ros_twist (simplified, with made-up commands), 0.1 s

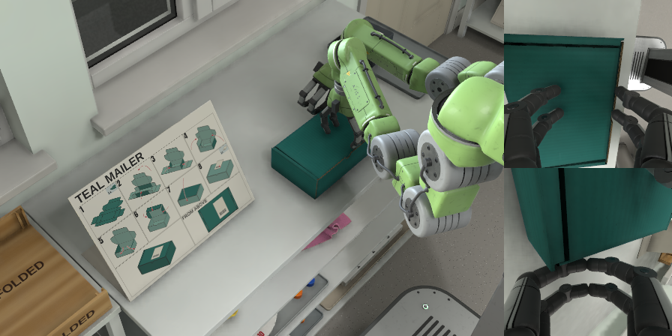R 646 -61 50, 9 64 -77, -8 77 63, 0, tips 19 -7 130, 18 6 130, -18 7 130, -18 -7 130. L 486 -33 98, -11 0 -99, -99 -1 11, 72, tips 19 43 146, 18 -45 146, -18 -43 146, -18 43 146. Base. Camera -213 980 1370, 47 -45 -76, -69 -72 0

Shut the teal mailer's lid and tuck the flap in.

right_twist: {linear: {x: 0.000, y: 0.000, z: 0.000}, angular: {x: 0.00, y: 0.00, z: 0.00}}
right_gripper: {position: 0.000}
right_thumb: {thumb_x: 0.000, thumb_y: 0.000, thumb_z: 0.000}
right_index: {index_x: 0.000, index_y: 0.000, index_z: 0.000}
right_middle: {middle_x: 0.000, middle_y: 0.000, middle_z: 0.000}
right_ring: {ring_x: 0.000, ring_y: 0.000, ring_z: 0.000}
left_twist: {linear: {x: 0.000, y: 0.000, z: 0.000}, angular: {x: 0.00, y: 0.00, z: 0.00}}
left_gripper: {position: 0.077}
left_thumb: {thumb_x: 0.000, thumb_y: 0.000, thumb_z: 0.000}
left_index: {index_x: 0.000, index_y: 0.000, index_z: 0.000}
left_middle: {middle_x: 0.000, middle_y: 0.000, middle_z: 0.000}
left_ring: {ring_x: 0.000, ring_y: 0.000, ring_z: 0.000}
cmd_vel: {linear: {x: 0.000, y: 0.000}, angular: {z: 0.00}}
